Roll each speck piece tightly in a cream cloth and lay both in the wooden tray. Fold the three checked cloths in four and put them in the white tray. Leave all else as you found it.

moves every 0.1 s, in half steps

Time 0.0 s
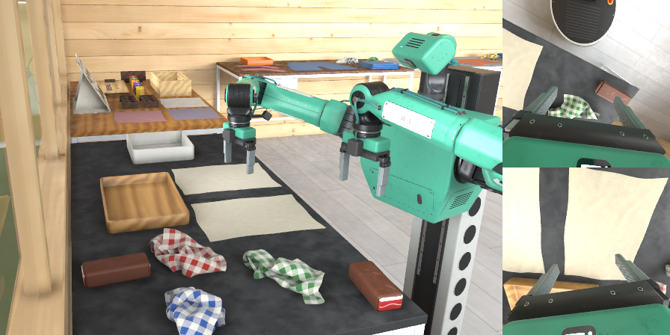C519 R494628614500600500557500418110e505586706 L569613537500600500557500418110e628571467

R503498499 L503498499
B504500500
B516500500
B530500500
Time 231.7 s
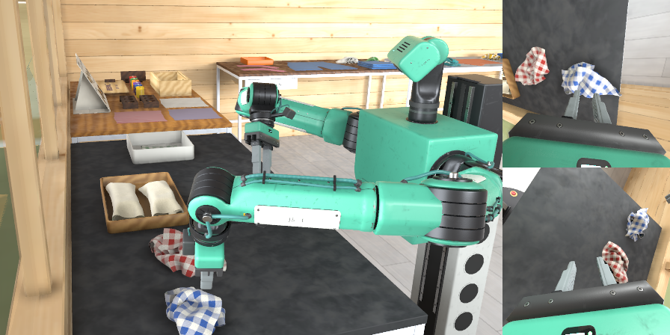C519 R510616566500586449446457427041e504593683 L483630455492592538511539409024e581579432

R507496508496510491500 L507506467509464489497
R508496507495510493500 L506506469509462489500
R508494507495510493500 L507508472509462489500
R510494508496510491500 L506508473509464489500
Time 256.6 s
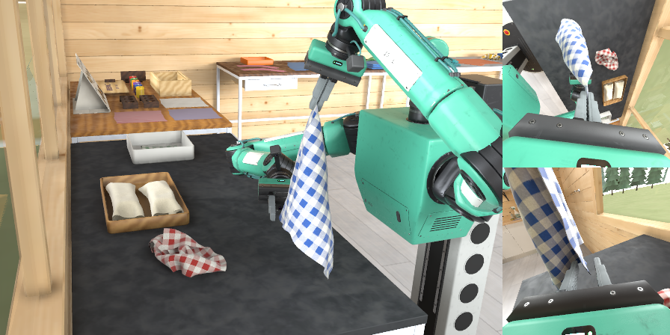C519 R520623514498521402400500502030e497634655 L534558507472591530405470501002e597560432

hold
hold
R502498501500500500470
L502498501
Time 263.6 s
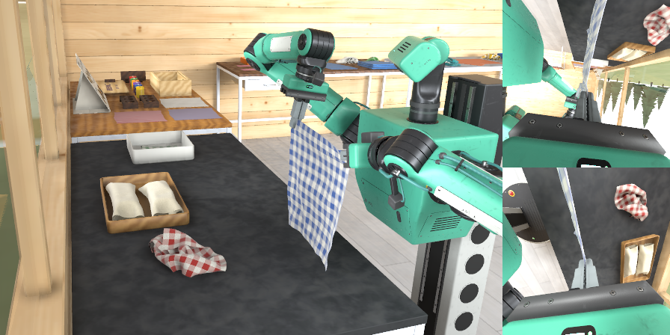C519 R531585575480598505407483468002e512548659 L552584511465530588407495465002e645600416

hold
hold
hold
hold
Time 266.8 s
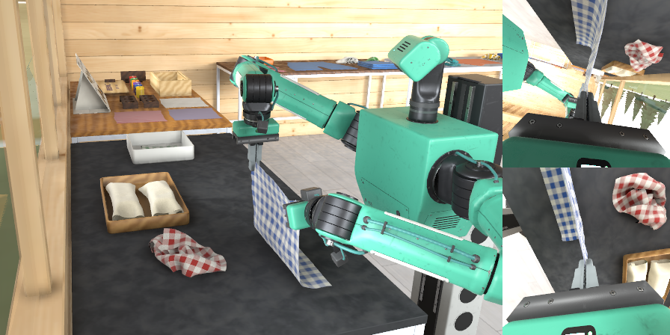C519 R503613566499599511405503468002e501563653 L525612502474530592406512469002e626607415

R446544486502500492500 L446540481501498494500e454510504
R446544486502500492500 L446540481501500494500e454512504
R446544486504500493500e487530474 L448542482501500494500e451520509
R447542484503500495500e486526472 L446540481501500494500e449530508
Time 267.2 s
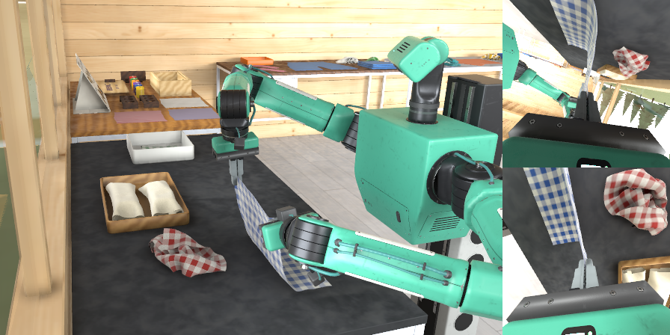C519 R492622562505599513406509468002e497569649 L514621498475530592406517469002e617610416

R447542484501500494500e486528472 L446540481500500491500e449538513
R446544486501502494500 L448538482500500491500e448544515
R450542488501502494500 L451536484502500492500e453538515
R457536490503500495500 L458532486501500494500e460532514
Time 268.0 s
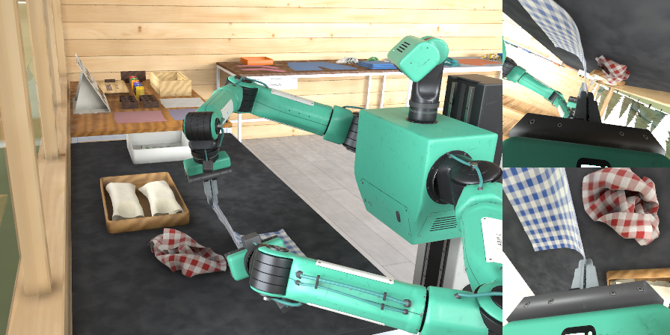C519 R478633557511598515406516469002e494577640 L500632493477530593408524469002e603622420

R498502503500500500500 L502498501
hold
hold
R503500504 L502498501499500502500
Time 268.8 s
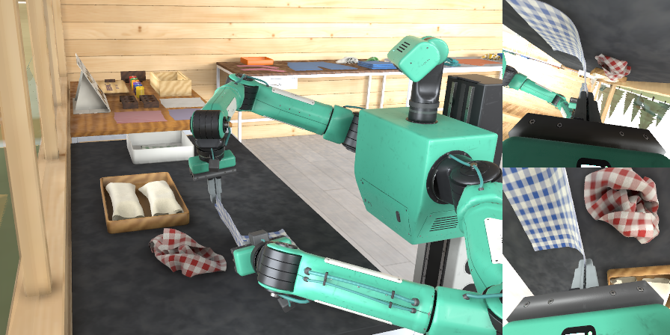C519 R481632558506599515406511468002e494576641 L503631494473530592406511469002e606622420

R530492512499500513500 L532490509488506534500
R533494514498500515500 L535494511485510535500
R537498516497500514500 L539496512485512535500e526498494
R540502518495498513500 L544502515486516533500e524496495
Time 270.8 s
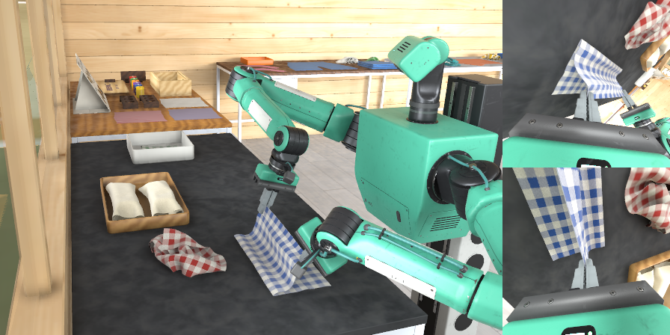C519 R511645569468595504410471468002e497571651 L535646505480570569445434551002e623619416

R523532508497498505500 L523532508465512522500
R523532508499498506500 L520530504468510521500
R520530509 L519530504470508517500
R517524507498500503500 L516524504476504514500
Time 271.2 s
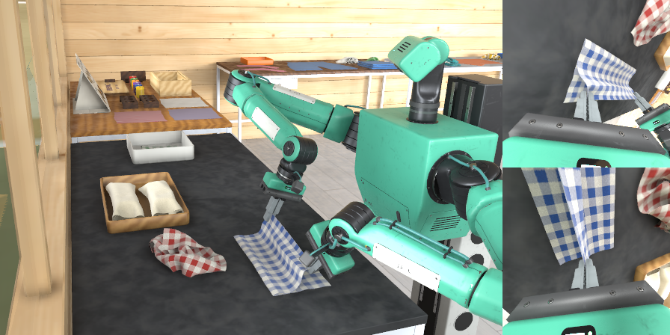C519 R515651570464593503411467467002e496574649 L539652506474580554458440568002e624619416

R510516506 L511514504483504511500
R507510504 L506508501488502505500
R505504503499500502500
L502500501497500501500
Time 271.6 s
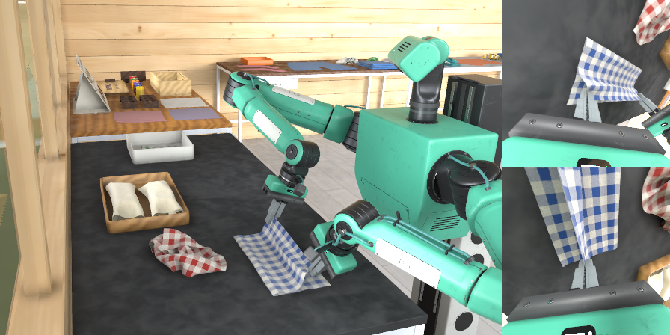C519 R516653570463593503412466467002e495575648 L540654506471582550460443572002e623619416

hold
hold
hold
R504504505 L504502500
R509506505e499502497 L508506502496500500500
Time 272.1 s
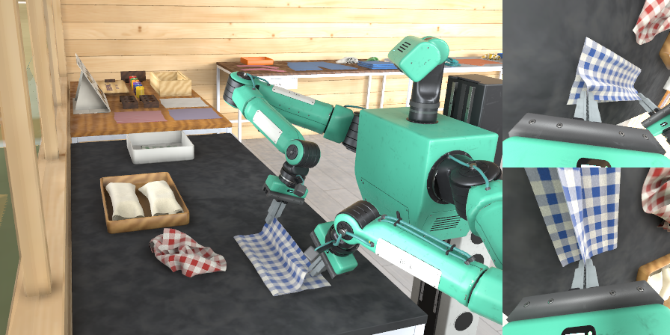C519 R516653570463593503412466467002e495575647 L540654506471582550461442572002e624619416

R515512506e498502495 L514512503492502502500
R520518509499500502500 L518516505488502505500
R522522510 L522518505486502504500
R522522510497500501500 L521518507487502502500
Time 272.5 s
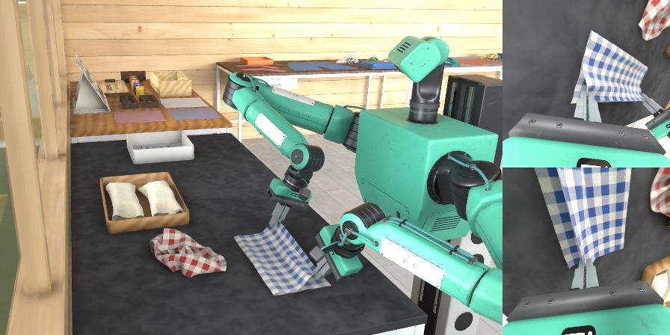C519 R519656571462593502412465467002e495576645 L543657507470584545463446575002e624619416

R518516508497500501500 L518514505490502501500
R513510505 L511510504
L506504501495500502500
R505502503 L503500499497500501500
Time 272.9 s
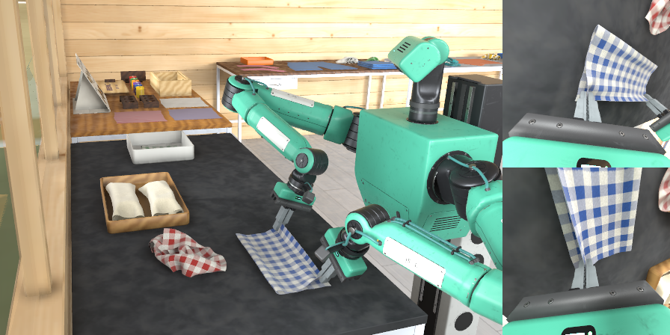C519 R522658572462592502412465468002e494578644 L546660508469585542464449578002e624620416

hold
hold
R501500503500500500510 L500500500498500499510
L501500498498500499511
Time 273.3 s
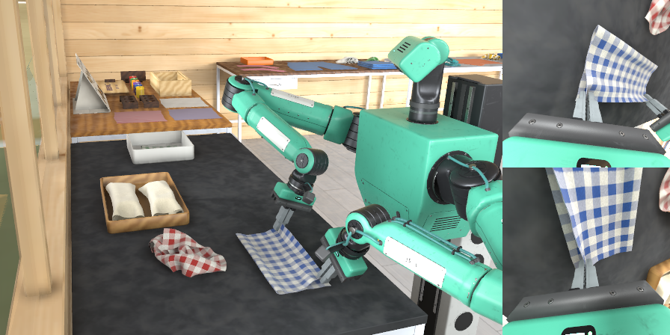C519 R522658572462592502412465468005e494578644 L546660508469585542464449578012e625620416

L501498498
R500498500500500500508 L504496497500500500507
R500496500 L504494497
R502492501499498497507 L503492495499500497507
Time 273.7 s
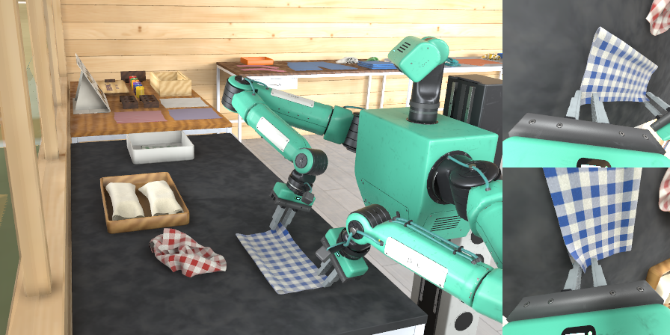C519 R521658572462592502412465468020e494578644 L546659507469585542464449578020e626619416

R503486502500496496500 L499488493497500496500
R505480503503492495506 L496480491497502494506
R508468502507482492500 L488468484491504491500e471482498
R511458501508474490500 L484458480488504489500e459480500
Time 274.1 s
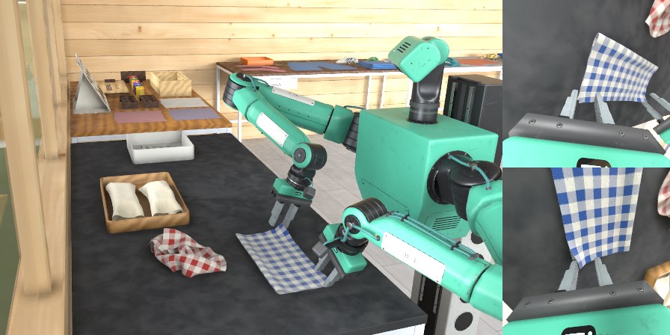C519 R522654572466594502413469461033e495576647 L545655505474588540462453580033e623617416

R511460501505476491500 L485460482487502490500
R509470500504484493500 L490472490490502492500
R506482501502492497500 L496484495
R502494501501496498503 L498494499498500499503
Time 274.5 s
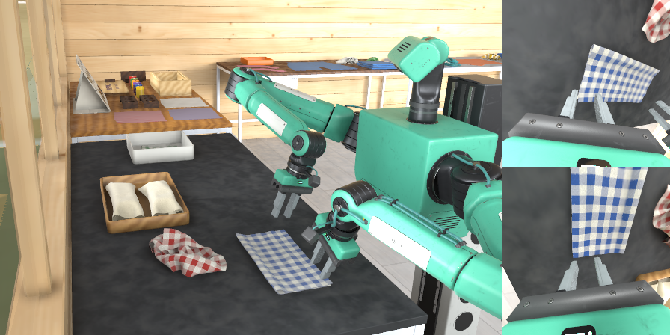C519 R524648572470595501418475449033e497572650 L542650502479592534461460583033e617615417

L502498501
hold
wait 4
L501498503
L500498504
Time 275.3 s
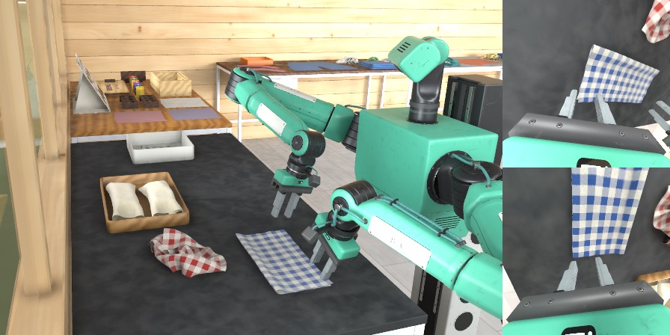C519 R524648572471596501418475449036e497572650 L542649502479592534461460583036e616615417

hold
hold
hold
R505496503501494498500 L494496499498500499500
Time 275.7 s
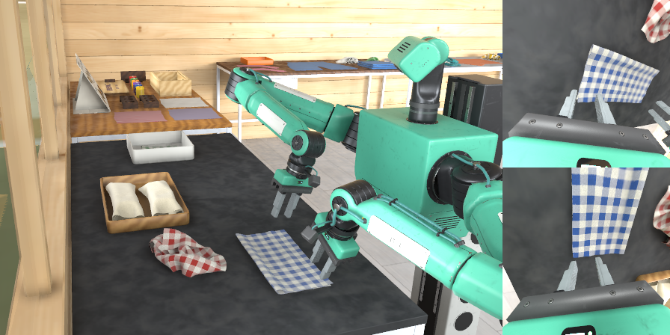C519 R524648572471596501418475448036e497572650 L542649502479592534461460583036e616615417

R508496502503486499500 L484496496497502496500
R509494500504476497500 L472494496496502495500
R510494499505466496500e503496506 L464492494495500493500
R514494496506462497500 L462492499493500492500
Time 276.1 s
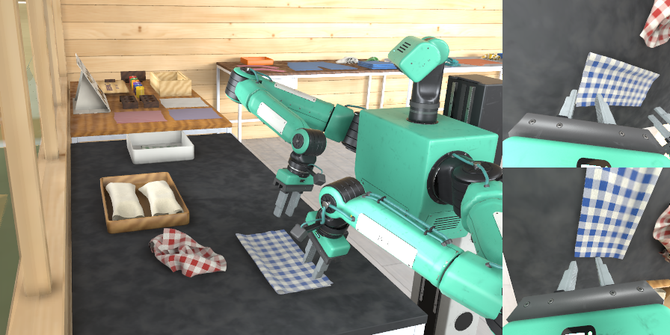C519 R525647572473596499427478435036e497572651 L537649501483593532460464584036e610615418

R516494493506462497503 L464494503493502492503
R515496490506464497500 L464496507491504491500
R512496486505464498500 L463496509491504491500
R511496483505462498500 L464496515491502491500
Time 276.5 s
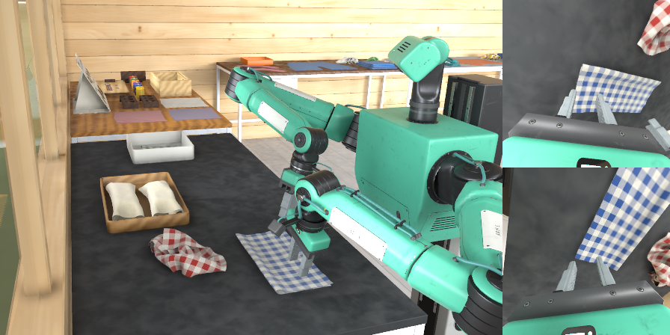C519 R528646569475597496447483417039e497572649 L529648501490596527460471587039e597615421

R513496480505462498500 L467494518493502492500
R513498477505464498500 L469496522492504489500
R514498476505464498500 L470498525492504489500
R513498473505462498500e498496474 L470498529492504489500
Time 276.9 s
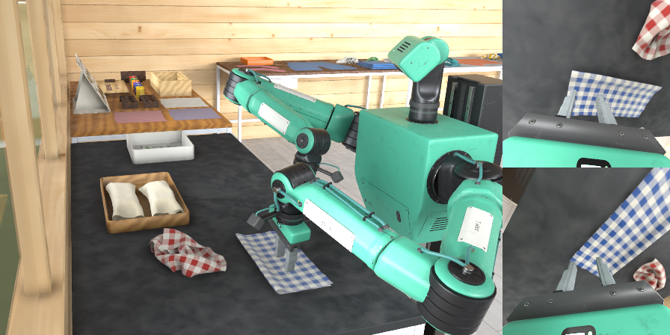C519 R530646565477597495467487406039e496572645 L523648505497597523460478589039e584614427

R514498471506462501500e497496469 L474498531491504491500
R512498470505464503500e499496465 L476498535491506488500
R513498468506464501500e498502462 L477498537491506488500
R513502464508464502500 L477502545491504488500
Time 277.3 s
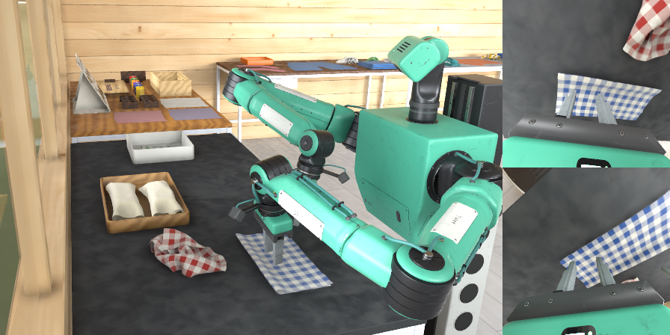C519 R533646558479597493497492400039e496571637 L516648512508598516462488592039e572612435

R513510457508462502500 L480510553492506489500
R511526444507462504500 L477524565492508486500
R507538433505466503500 L475536573492508486500e428504572
R506536439505472503500 L478536568492506489500
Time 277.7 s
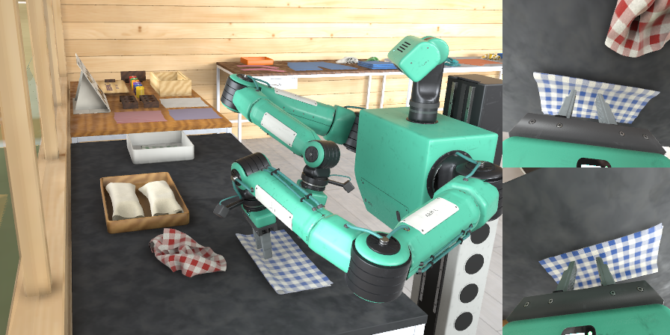C519 R535651546478597493523498403039e495574624 L511653525518598509466497594039e557612447

R505526457503480502500 L484526549497504494500
R505512478 L494512527499502497500
hold
L501498503
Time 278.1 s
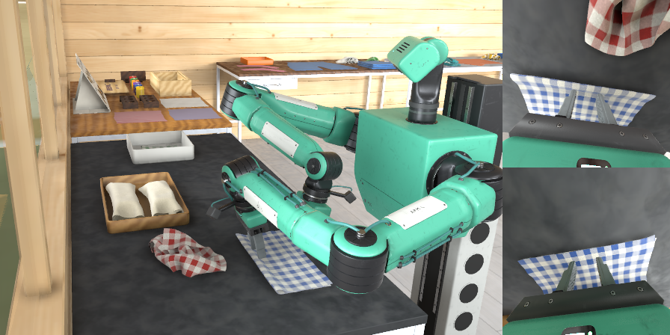C519 R535655540478597493532500405039e495577617 L509656531522597507468500595039e552613454

hold
hold
hold
R501502503 L503502502
R501506503 L506506501
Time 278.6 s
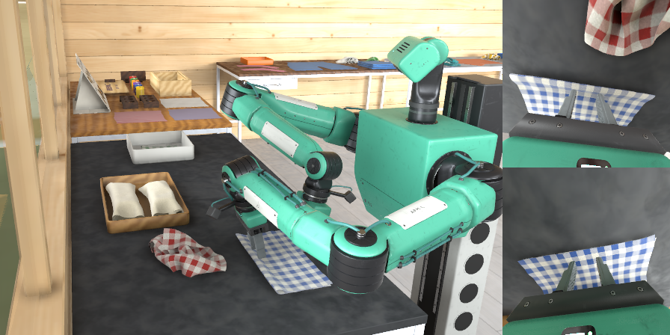C519 R535655541478597493532500405039e495577617 L509656532521597508468500595039e552614454

R499512502499500502500 L506512501499500497500
R498518503 L508518502500500496500
R500520504498500503500 L510522503
R499520506500500504500 L510522503502500497500
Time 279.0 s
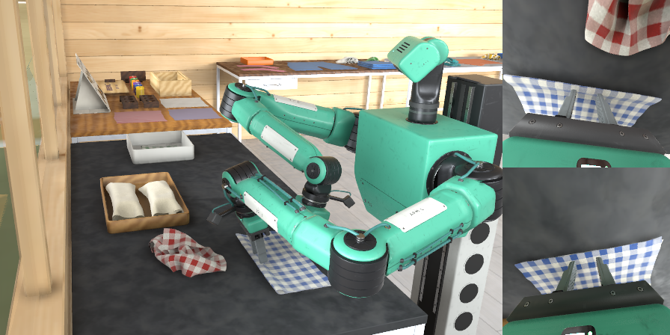C519 R534658541477597492532500405039e495579617 L510660532523597508468500595039e553616454

R501514503 L508514502
R501510503499500502500 L506508501
hold
L502502501
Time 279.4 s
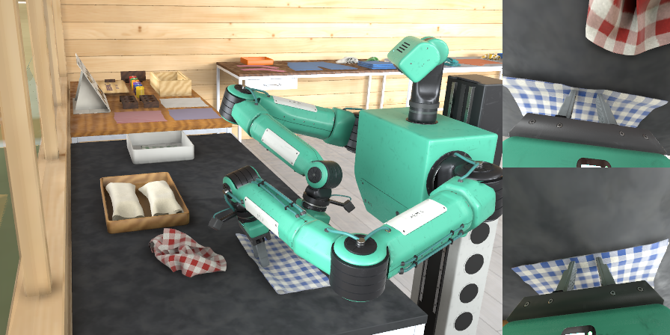C519 R534661541475597492532500405039e494580616 L511662532524597508468500595039e553617453

R497502501 L498502499
R494502499 L494502499
R489502496 L490502497
R486502497 L487502495
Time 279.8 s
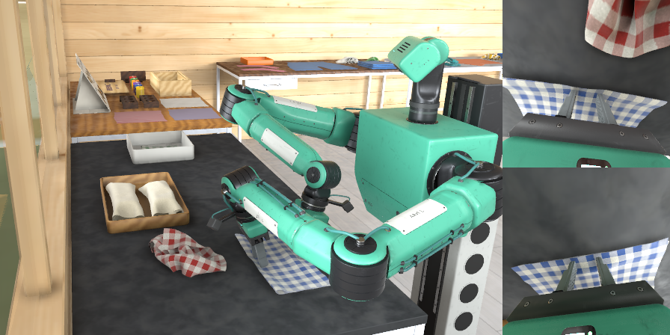C519 R533661541475597492532500405039e494580617 L510662532524597508468500595039e553617454

R488502498 L489502496
R490500497e501496503 L492502498
R496494500 L496502500
R500488500
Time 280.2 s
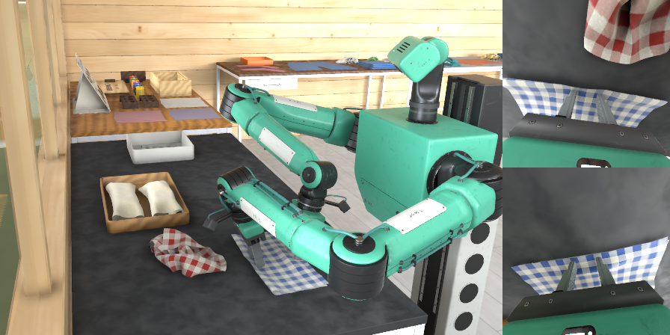C519 R531660540476597492532500405039e494579617 L508662531525597508468500595039e552617454

R508488502
R515494506
R521498507
R519498506
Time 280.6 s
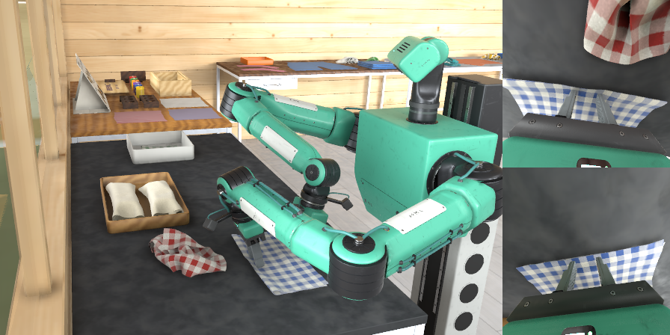C519 R533659541475597492532500405039e495578617 L508662531524597508468500595039e552617454

R513498505
hold
hold
hold
R500494500500500500506 L500502500500500500492
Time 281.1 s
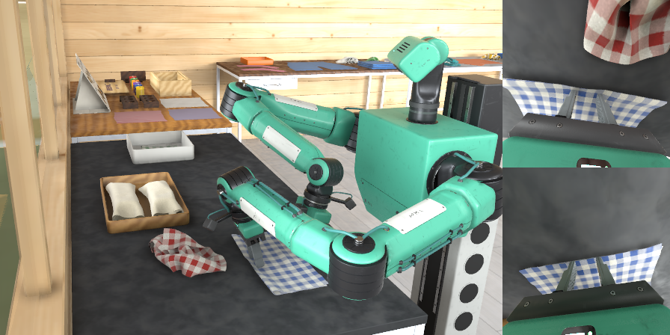C519 R535659542475597492532500405039e495578616 L508662531524597508468500595039e552617454

R502490501 L500502500500500500490
R502488501 L502502501500500500490
R502490501 L502502501500500500490
R500490500
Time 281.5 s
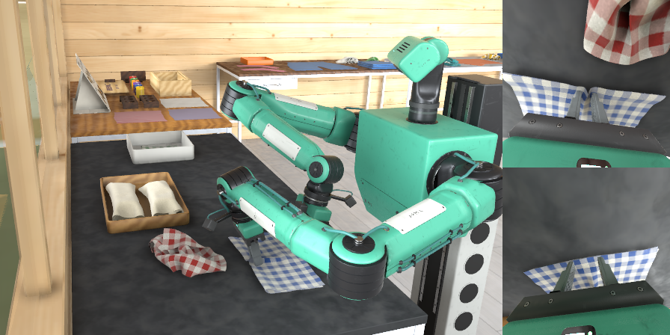C519 R535657542476597492532500405045e495577617 L508662531525597508468500595019e552617454

R500490500 L502502501500500500490
R502490501 L502502501500500500490
R502490501 L502502501500500500497
R502488501
